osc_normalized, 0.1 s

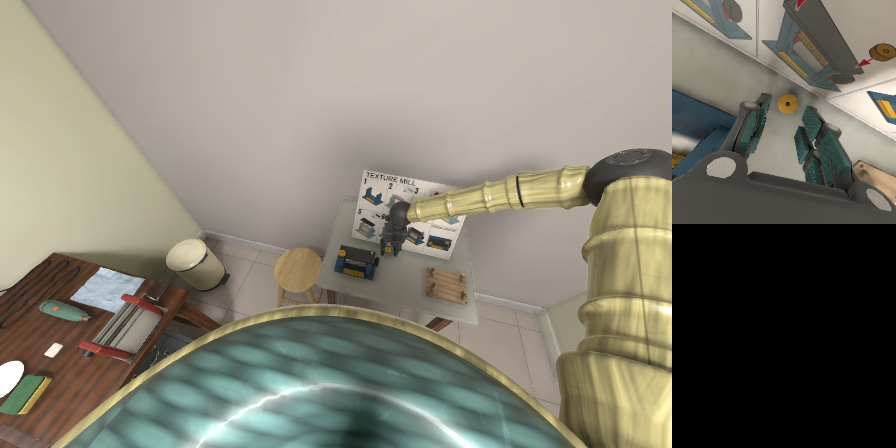R 674 -82 44, 0 1 -100, 17 -99 0, 43. Camera 124 17 862, 60 15 -78, 24 -97 0

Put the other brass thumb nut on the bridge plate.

[0.001, 0.000, -0.037, -0.006, -0.001, -0.007, 0.24]
